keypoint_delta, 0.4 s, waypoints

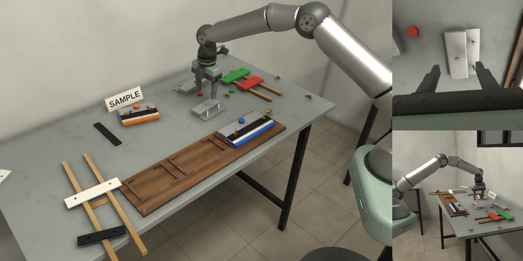R 38 686 1132, 0 100 0, 72 0 -70, 65. Camera 768, 0 61 79, 100 0 0

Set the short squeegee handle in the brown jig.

R499559499501501501501501501
